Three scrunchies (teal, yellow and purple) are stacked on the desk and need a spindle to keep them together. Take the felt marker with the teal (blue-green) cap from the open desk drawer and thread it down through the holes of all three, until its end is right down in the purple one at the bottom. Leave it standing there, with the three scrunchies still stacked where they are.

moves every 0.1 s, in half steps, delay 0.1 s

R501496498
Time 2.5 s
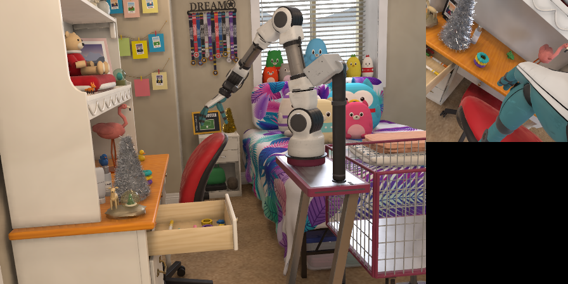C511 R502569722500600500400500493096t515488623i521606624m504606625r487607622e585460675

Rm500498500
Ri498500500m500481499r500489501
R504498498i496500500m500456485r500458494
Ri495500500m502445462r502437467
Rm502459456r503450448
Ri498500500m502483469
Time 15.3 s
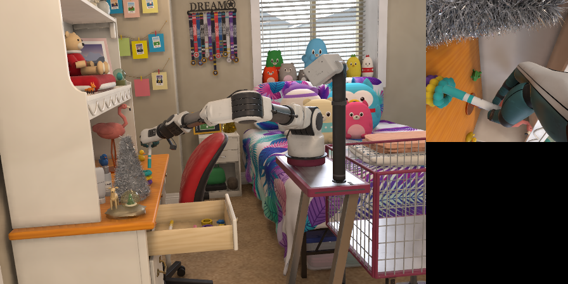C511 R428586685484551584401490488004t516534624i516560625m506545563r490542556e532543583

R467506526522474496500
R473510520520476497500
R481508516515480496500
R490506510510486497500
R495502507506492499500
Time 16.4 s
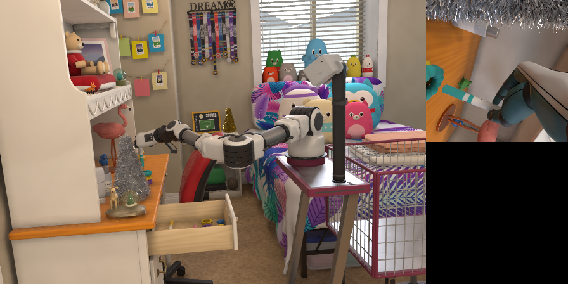C511 R417587692461531587409499460004t516534624i516560625m506545563r490542556e523578588

R504516501
R504524501t503512496m500500499r500501499
R503534500
R503542500
R503546500e507538505
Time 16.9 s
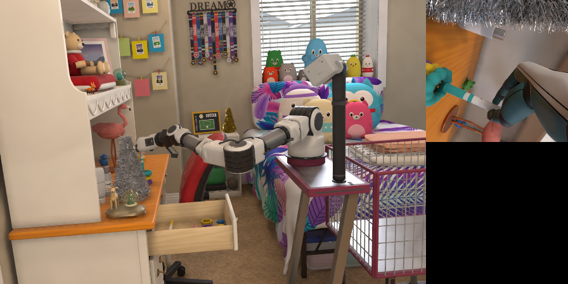C511 R417593693461531587409499460004t517534624i516560625m506545563r490543556e524583589

R503548500e507538505
R501544498e507536505
R501538498
R502526497t500511497i501489497
R502518497
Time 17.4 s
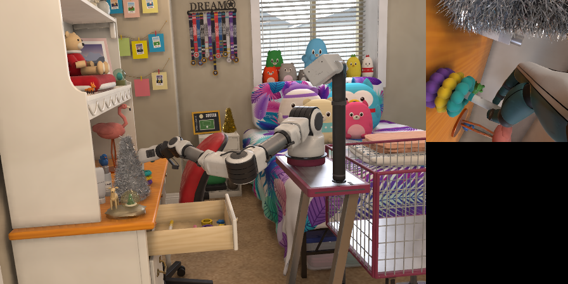C511 R417605693462531587408499460004t517534624i516560625m506545563r490543555e526593590

R501510498
R503506500
R503502500
R501500498
hold
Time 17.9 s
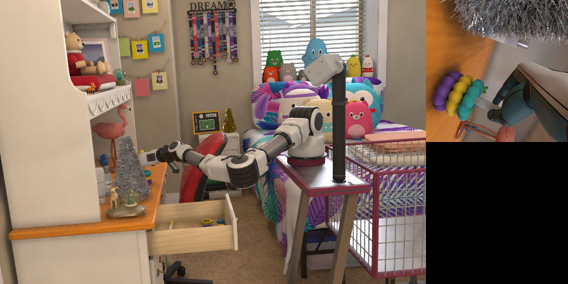C511 R417609693462531587409499460004t516534624i516560626m506545562r490543555e527596591

R503498500
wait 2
Rt501508497i501491497
Rt500503499i500497499
Rt500499500i500501500
Rt500497500i500503500
Rt500495500i499505500
Rt500483500i500517499m500499505r500498504
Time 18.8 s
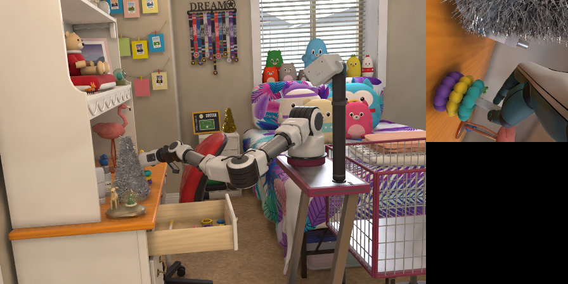C511 R417609693461531587409499460007t515532624i515562626m506545562r490543555e527596591

Rt500486500i500514499m500499504r500497506
Ri500509500m500499508r500498508
Rm500499507
Rm500500506r500500504
Ri500499500m500500503
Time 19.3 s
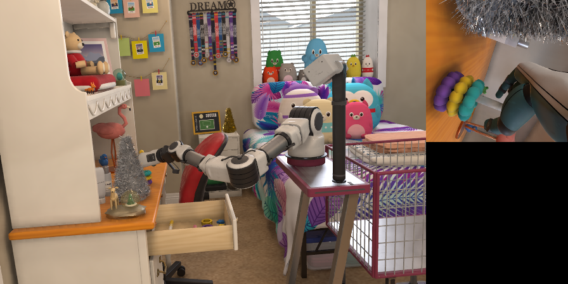C511 R417609693461531587409499460028t515517624i515577626m506543571r490541563e527596591

R502490497m500500502r500500502
R503480495
R505464489
R509450484
R510436480e503444478
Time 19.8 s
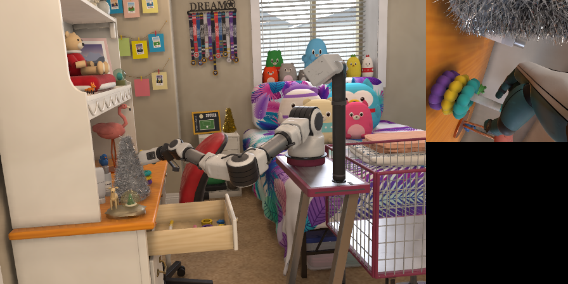C511 R418606692461531587409499460028t515517624i515576626m506543574r490541566e527594590

R511428478e505434476
R510434480e505440479
R510444480e507450483
R508458486
R506472492
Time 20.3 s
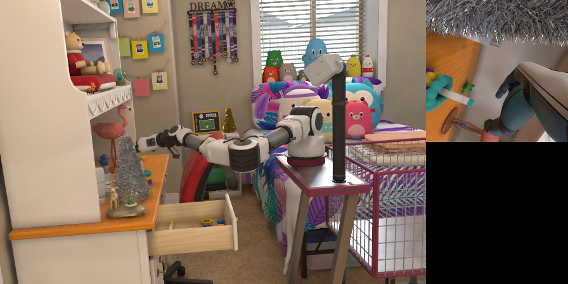C511 R420590687461531587409499459028t515517624i515576626m506543574r490541566e528579584

hold
hold
R501496498
hold
hold
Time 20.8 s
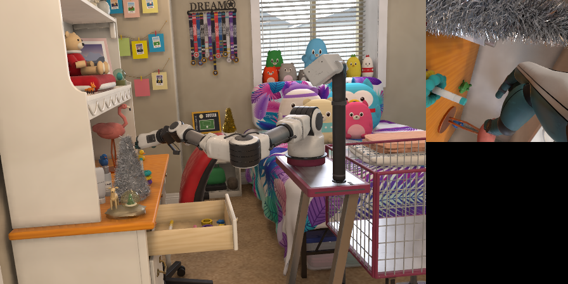C511 R420587686461531587409499460028t515517624i515576626m506543574r490541566e529576583

hold
hold
hold
hold
hold
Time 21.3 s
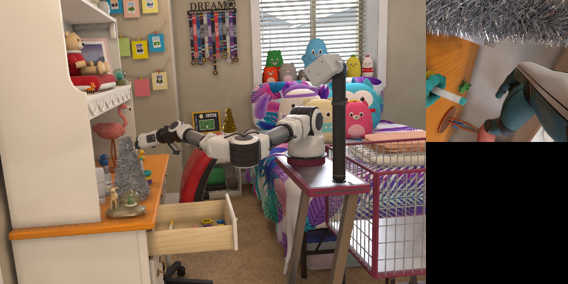C511 R420587686461531587409499460028t515517624i515576626m506543574r490541566e529576583

hold
hold
hold
hold
hold
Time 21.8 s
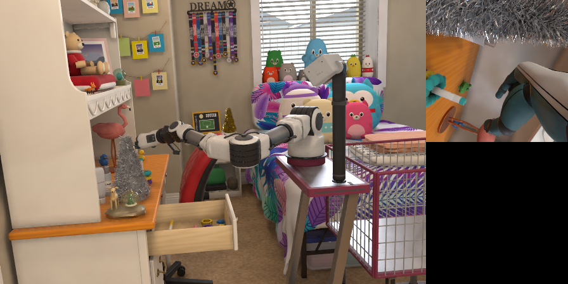C511 R420587686461531587409499460028t515517624i515576626m506543574r490541566e529576583

done
